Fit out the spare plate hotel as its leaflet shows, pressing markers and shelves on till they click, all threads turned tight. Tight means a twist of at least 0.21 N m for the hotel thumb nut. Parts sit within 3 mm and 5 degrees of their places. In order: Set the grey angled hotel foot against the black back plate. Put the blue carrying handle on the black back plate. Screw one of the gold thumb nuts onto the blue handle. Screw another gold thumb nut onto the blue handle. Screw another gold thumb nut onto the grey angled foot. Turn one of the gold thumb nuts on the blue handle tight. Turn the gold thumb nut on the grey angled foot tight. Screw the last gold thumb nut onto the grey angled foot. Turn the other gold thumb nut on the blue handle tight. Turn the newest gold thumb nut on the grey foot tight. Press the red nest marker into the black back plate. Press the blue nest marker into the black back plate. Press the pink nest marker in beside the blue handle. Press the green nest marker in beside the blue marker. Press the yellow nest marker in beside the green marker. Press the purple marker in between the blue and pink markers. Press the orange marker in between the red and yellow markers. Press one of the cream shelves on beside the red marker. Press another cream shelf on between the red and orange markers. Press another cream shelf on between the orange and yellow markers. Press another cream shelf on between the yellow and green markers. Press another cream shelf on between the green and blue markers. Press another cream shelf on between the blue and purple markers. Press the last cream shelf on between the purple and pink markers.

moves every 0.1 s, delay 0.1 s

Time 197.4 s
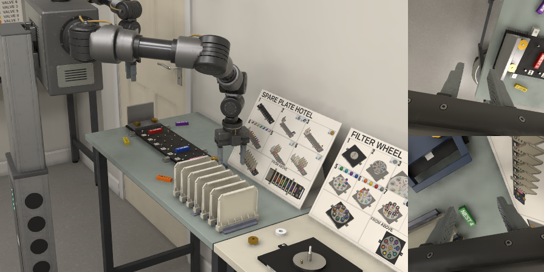C521 R525718740500600500591500541068e506610694 L422686896500600500552500415040e375595926

R499503482500489500500e496502484
R500500494e498500493
hold
hold
hold
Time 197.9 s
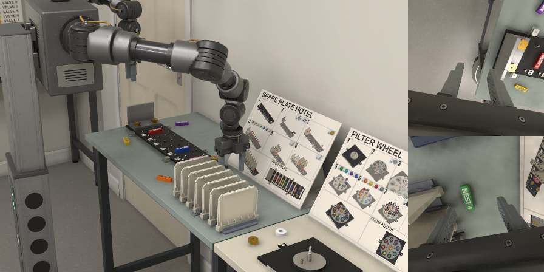C521 R525719733500600500585500553068e505611690 L422686896500600500552500415040e375595926

R500509500
R500518501
R500523501
R500522500
R500519500
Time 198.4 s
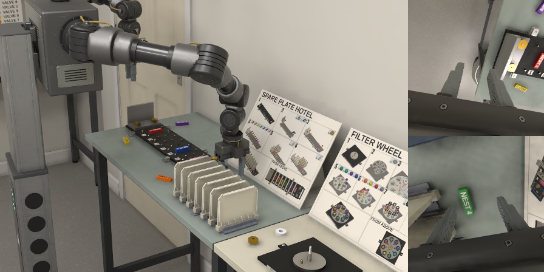C521 R525726733500600500585500553068e505616692 L422686896500600500552500415040e375595926

R500514499
R500508500
R499503500
hold
hold
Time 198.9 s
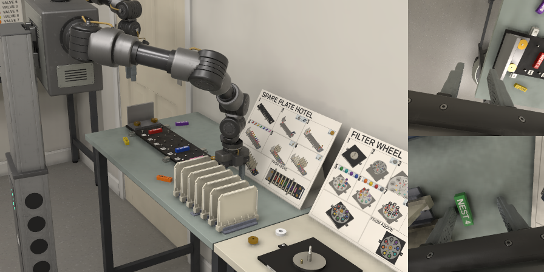C521 R525731733500600500585500553068e505619693 L422686896500600500552500415040e375595926

R500500500
R500500500500500500460
R500500500500500500460
R500500500500500500460
R500500500500500500460
R500500500500500500460
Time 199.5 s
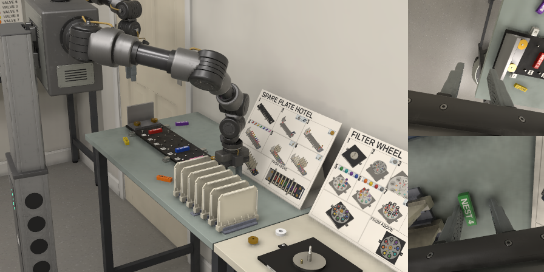C521 R525731733500600500585500553035e505619693 L422686896500600500552500415040e375595926

R500500500500500500472
hold
hold
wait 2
R500487500
R498473502500501500500
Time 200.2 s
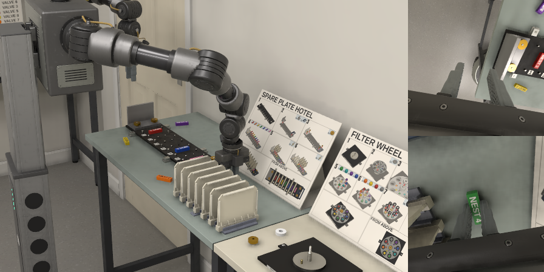C521 R525730733500600500585500553015e505618693 L422686896500600500552500415040e375595926

R491461514500505500500
R481460528500511500500
R472471544500520500500
R467488554500527500500
R464500558500531501500
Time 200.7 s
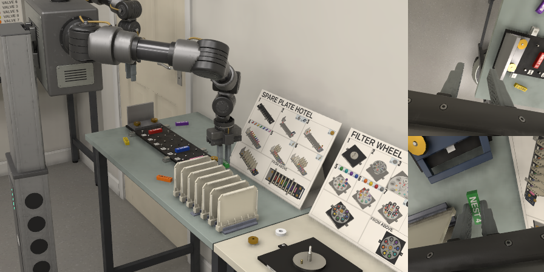C521 R516715746501600500594499535015e506611694 L422686895500600500552500415040e375595926

R463503559500534501500e504514552
R463504559500537500500e501514555
R462504559500538500500
R462504559500539500500
R462504558500538500500
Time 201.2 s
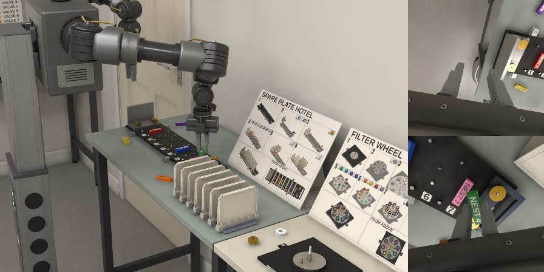C521 R498717775500600500597500475015e507618720 L422686896500600500552500415040e375595926

R463504558500537500500
R463504558501536500500e482507562
R464505556501532499500e478504561
R466506553500527499500e475508555
R474511538500519500500e478515538
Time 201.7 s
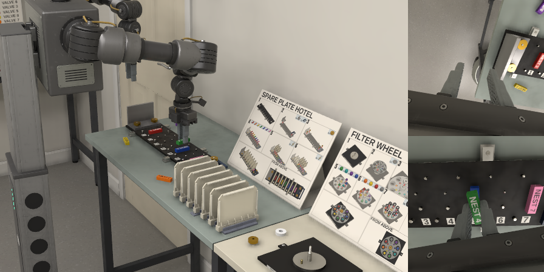C521 R477720806500600500562500422015e496625755 L422686896500600500552500415040e375595926

R485514523500512500500e484514523
R494512510501506500500
R497507504
R499503501
R500501501500500500500
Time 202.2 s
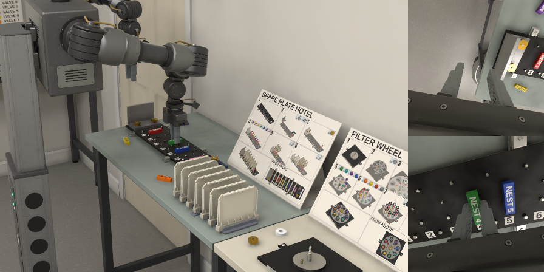C521 R473724813500600500553500415015e492630761 L422686895500600500552500415040e375595926

hold
hold
hold
hold
hold
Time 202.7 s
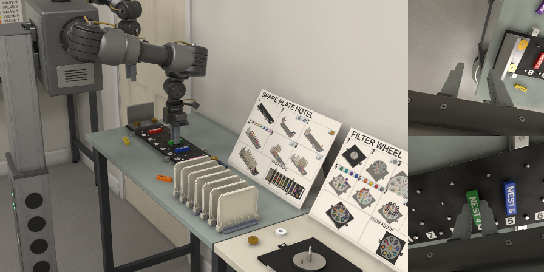C521 R473725813500600500553500415015e491630761 L422686896500600500552500415040e375595926

R500501499
R499503499
R499506498
R500507499500501500500
R500509499
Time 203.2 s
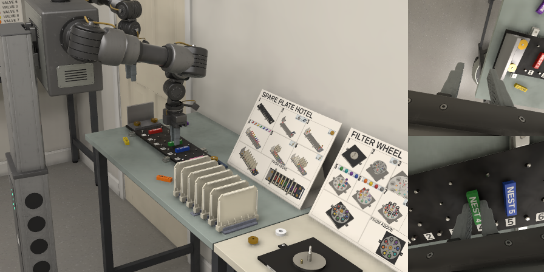C521 R473726813500600500553500415015e491631761 L422686896500600500552500415040e375595926

R500510499
R500510499
R500512499
hold
hold
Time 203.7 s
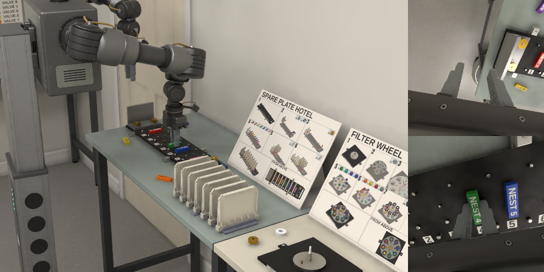C521 R473727813500600500552500415015e490632762 L422686895500600500552500415040e375595926

R500507499
R500502499
R500499499
R500498499
R500497499
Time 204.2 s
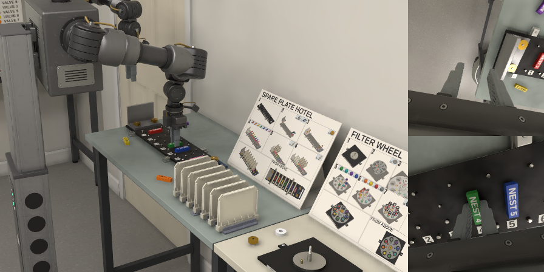C521 R473727813500600500552500415015e491632761 L422686896500600500552500415040e375595926

hold
hold
R500499499
R500500499500500500517
hold
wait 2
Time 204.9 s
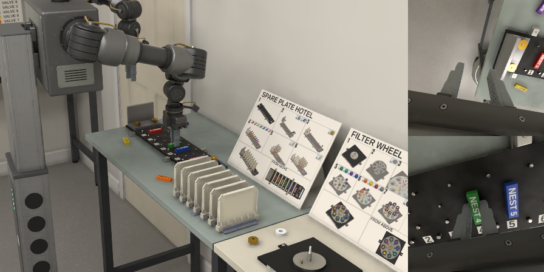C521 R473727813500600500552500415029e491632761 L422686896500600500552500415040e375595926

hold
R500500500
R500498500 L500501498500501500496
R500488499 L500505489500506500500
R501476496500500500508 L500510477500513500500
R505467484e516467488 L500516462500524500500
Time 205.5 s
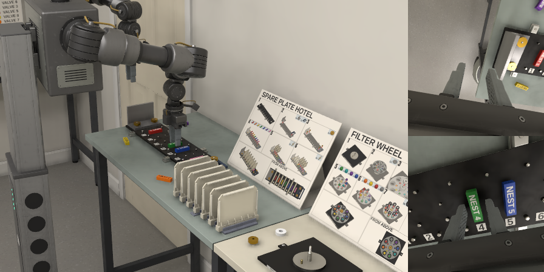C521 R473724812500600500552500415032e491631761 L422687893500600500548500412036e376595926

R510464468e522461477 L500520451500533500500
R514468454e525460465 L500523444500542500500
R516474445e525467453 L500524441500548500500
R517479440e522473447 L500525441500553500500
R517481439 L500526441500554500500
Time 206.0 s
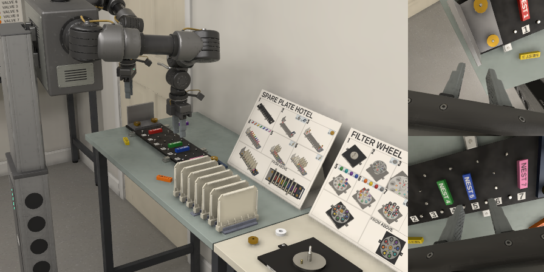C521 R480708790500600500552500415040e504612742 L422700865499600500473500404036e406605916

R517483440 L500525441499552500500
R517482440 L500525441499551500500
R516482439 L500526444499546499500e550532445
R516482440 L499527449500538499500e546524444
R517483440 L499526463500527500500e530520458
